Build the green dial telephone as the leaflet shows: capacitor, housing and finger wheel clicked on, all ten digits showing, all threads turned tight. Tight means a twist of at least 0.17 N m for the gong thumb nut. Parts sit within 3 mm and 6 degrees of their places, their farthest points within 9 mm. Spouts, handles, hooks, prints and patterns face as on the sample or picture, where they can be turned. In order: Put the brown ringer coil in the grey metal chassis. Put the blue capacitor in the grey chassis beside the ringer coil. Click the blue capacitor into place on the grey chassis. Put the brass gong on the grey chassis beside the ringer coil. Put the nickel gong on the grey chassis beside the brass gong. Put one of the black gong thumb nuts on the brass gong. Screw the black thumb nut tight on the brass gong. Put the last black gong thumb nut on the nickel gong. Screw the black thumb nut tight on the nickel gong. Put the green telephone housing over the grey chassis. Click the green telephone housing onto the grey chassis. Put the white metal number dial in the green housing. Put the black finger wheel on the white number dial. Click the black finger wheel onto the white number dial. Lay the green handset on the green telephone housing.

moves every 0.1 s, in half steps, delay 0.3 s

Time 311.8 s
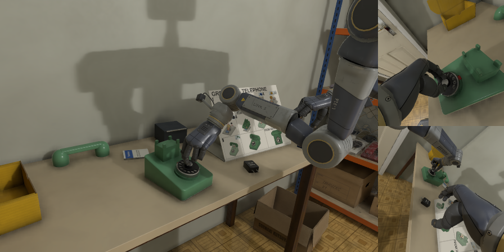C520 R605574467466593512407469478063t514507625i524585625m506586626r491540566l479539559e713553436 L505597435485598514569500572009t515466624i524442625m506442625r490460566l479461560e587561393

L498512500t500496500m500503500
L498516502t501494498i499503499m500503499
L498518502t501493497m500502498r500500499l500500498
L498520500r500500498
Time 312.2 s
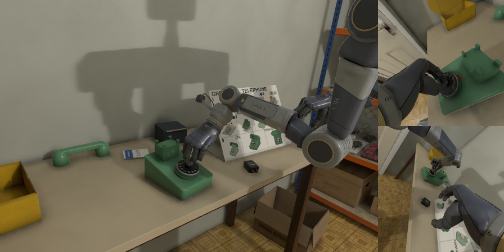C520 R605574467466593512407469478063t514507625i524585625m506586626r491540566l479539559e713553436 L504597435484598514569501572000t515462625i524448626m506449625r490460566l479461560e587561393

hold
L500520500t501493498i499504499m500502500r500499498l500500499
Lt501493498l500499499
Lt501492498i499503499m499503499r500499498l500499498
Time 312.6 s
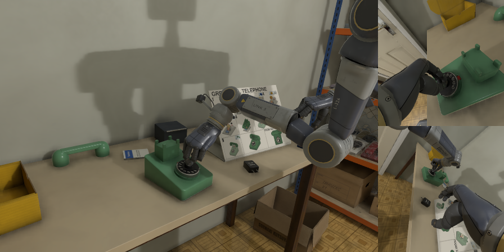C520 R605574467466593512407469478063t514507625i524585625m506586626r491540566l479539559e713553436 L504598436484598515569501572000t515460624i523449625m506450624r490460565l479461558e587561393

Lt501491497i499504498m499503498
Lt501490497i499505498m499504498
L500498498500500498500t501489496m500504498r500500499
L504488497499502496500t502488496i499506498m500505498
L506478497t501491497i499504498m500503498
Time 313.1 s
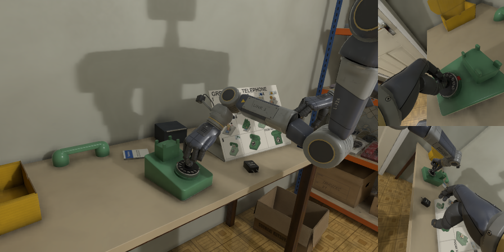C520 R605574467466593512407469478063t514507625i524585625m506586626r491540566l479539559e713553436 L504598435483597515569501572000t515459623i523450625m506451624r490459562l479460556e587561393

L507468493t501502499i500495500m500494500r500500502l500500501
L507472493t500514501i501485501m500484501l500500502
L505486495t500518501i502484501m500481501
Li500485500r500500502l500500502
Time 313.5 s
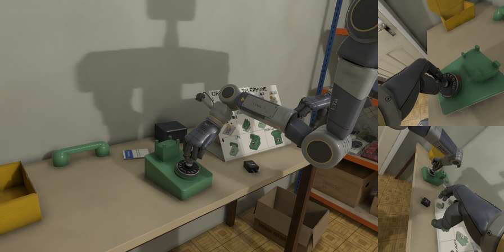C520 R605574467466593512407470478063t514507625i524585625m506586626r491540566l479539559e713553436 L505595435485598514570500572000t515458623i523450625m506451624r490459562l479460556e587561393

hold
Lr500500502
Li500499500r500501501l500501501
hold
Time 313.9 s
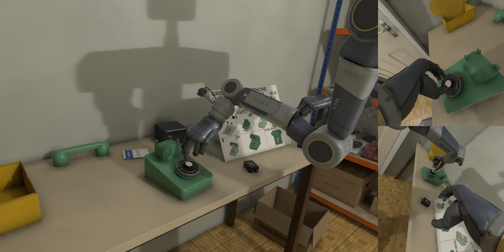C520 R605574467466593512407469478063t514507625i524585625m506586626r491540566l479539559e713553436 L505592435485598514570500572027t515474624i524433626m506432625r490459564l478460558e587561393

L501500496l501501501
hold
L500500498
hold
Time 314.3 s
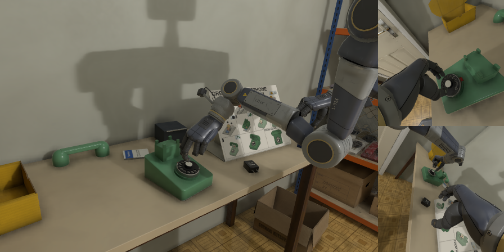C520 R605574467466593512407469478063t514507625i524585625m506586626r491540566l479539559e713553436 L505592435485598514570500572030t515476624i524431625m506431625r490460566l478461559e587561393

hold
R502518498 L500478500t500505500i500495500m500495500
R502538498 L497458505500502500500t500510500i500490500m500490500
R502558500 L485458519499512504500i500491500
R502570500 L474466535497522507500
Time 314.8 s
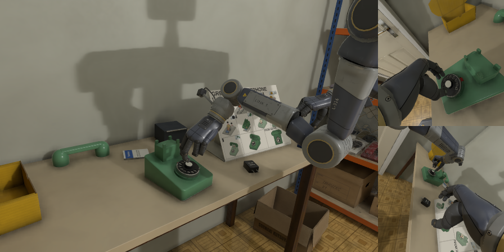C520 R605576467466593512407469478063t514507625i524585625m506586626r491540566l479539559e713552436 L505590434485598514570500572032t515476624i524430625m506430625r490460566l479461560e586561393

R502558498 L466476545497528507500
R502540498 L462482550498530509500
R502520498 L462484550498532511500
L464484547498532511500
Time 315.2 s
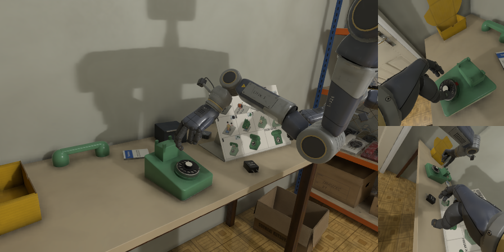C520 R605588467466593512407470478063t514507625i524585625m506586626r491540566l479539559e715551436 L501583440484598515578503563049t515485624i524421625m506421625r490460566l479461560e584560397

L464484549498530509500
L462486550496530509500
L460490548496532509500
L460494546497532505500
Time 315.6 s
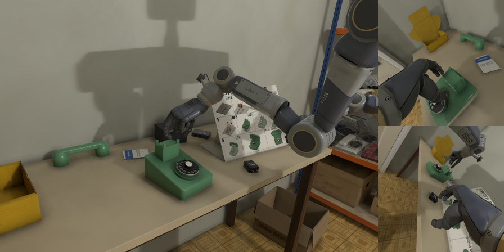C520 R605592467466593512407469478063t514507625i524585625m506586626r491540566l479539559e716551437 L491579453481597517591511540050t515486624i524421625m506421625r490460566l479461560e579558403

L459502542494530499500
L458512538491528494500
L460518536490528492500
L463518531490526492500
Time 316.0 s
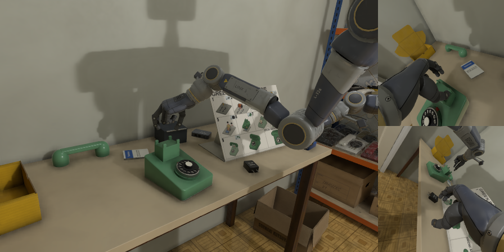C520 R605592467466593512407469478063t514507625i524585625m506586626r491540566l479539559e716551437 L481579464482597517598515516050t515486624i524421625m506421625r490460566l479461560e573554408

L471514522493520493500
L482508513495512495500
R502500498 L493502505498506498500
hold
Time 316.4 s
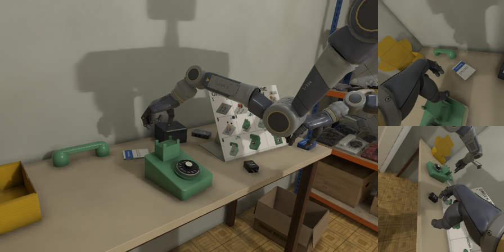C520 R605592467466593512407469478063t514507625i524585625m506586626r491540566l479539559e716551437 L474582470491599512600509498050t515486624i524421625m506421625r490460566l479461560e566550413

hold
hold
hold
B504505500
